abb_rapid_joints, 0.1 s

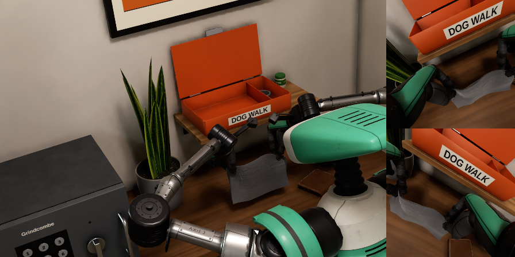R joints 133 53 -100 124 77 -73 82, 500 -99 150, 4 17 -98, 100 -7 2, 0, tips 17 25 123, 22 42 122, 5 39 120, -10 43 56, -22 42 51. L joints 124 50 -93 119 79 -67 75, 513 53 151, -2 -29 -96, -100 7 0, 0, tips 15 -37 123, 25 -51 126, 5 -53 121, -10 -43 56, -22 -42 51. Torso joints 171. Base. Camera -691 766 1075, 78 -39 -48, -50 -86 -11
T_ROB_R: MoveAbsJ [132.6,53.2,-100.2,124.0,77.0,-73.3,81.6], vmax, fine, tool0;
T_ROB_R: g_MoveTo 0.0;
T_ROB_R: Set_thumb [17.0,25.5,123.2];
T_ROB_R: Set_index [21.8,41.5,122.4];
T_ROB_R: Set_middle [5.1,38.6,120.4];
T_ROB_R: Set_ring [-9.9,43.1,56.1];
T_ROB_R: Set_little [-21.7,41.8,51.2];
T_ROB_L: MoveAbsJ [123.6,49.9,-92.9,118.5,78.8,-66.6,75.3], vmax, fine, tool0;
T_ROB_L: g_MoveTo 0.0;
T_ROB_L: Set_thumb [14.9,-37.3,123.3];
T_ROB_L: Set_index [25.0,-50.6,125.8];
T_ROB_L: Set_middle [5.2,-52.7,120.8];
T_ROB_L: Set_ring [-10.2,-43.0,55.9];
T_ROB_L: Set_little [-22.0,-41.7,50.7];
Set_torso [170.9];
Set_base [0.0,0.0,0.0];

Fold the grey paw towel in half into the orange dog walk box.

T_ROB_R: MoveAbsJ [137.6,52.2,-96.7,120.1,84.9,-78.0,77.7], vmax, fine, tool0;
T_ROB_R: Set_thumb [18.8,59.5,109.1];
T_ROB_R: Set_index [16.7,28.8,115.1];
T_ROB_R: Set_middle [3.5,29.4,113.8];
T_ROB_R: Set_ring [-10.0,43.5,56.0];
T_ROB_R: Set_little [-21.2,41.6,51.5];
T_ROB_L: MoveAbsJ [128.1,47.7,-89.4,114.0,86.6,-70.6,71.3], vmax, fine, tool0;
T_ROB_L: Set_thumb [20.4,-73.5,104.0];
T_ROB_L: Set_index [16.7,-28.4,114.1];
T_ROB_L: Set_middle [5.1,-44.0,116.7];
T_ROB_L: Set_ring [-10.3,-43.3,55.8];
T_ROB_L: Set_little [-21.5,-41.4,50.8];
Set_torso [169.6];
Set_base [0.0,0.1,0.0];
